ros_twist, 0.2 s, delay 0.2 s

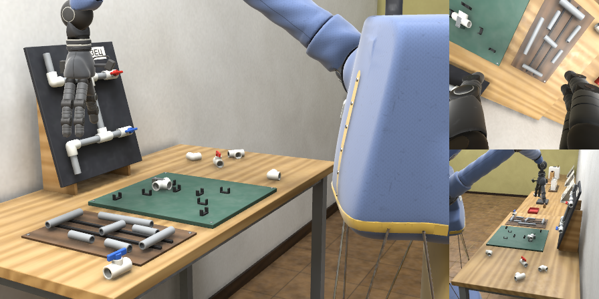R 800 -33 254, 0 0 -100, 0 100 0, 152, tips 0 -92 177, 15 90 178, -15 90 178. Base. Camera 346 1443 514, 7 -97 -22, -100 -7 -1

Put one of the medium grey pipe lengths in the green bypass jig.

twist: {linear: {x: 0.014, y: -0.007, z: -0.010}, angular: {x: 0.01, y: 0.02, z: 0.00}}
gripper: {position: 0.152}
thumb: {thumb_x: 0.000, thumb_y: 0.000, thumb_z: 0.000}
index: {index_x: 0.000, index_y: 0.000, index_z: 0.000}
middle: {middle_x: 0.000, middle_y: 0.000, middle_z: 0.000}
cmd_vel: {linear: {x: -0.047, y: 0.051}, angular: {z: -0.13}}
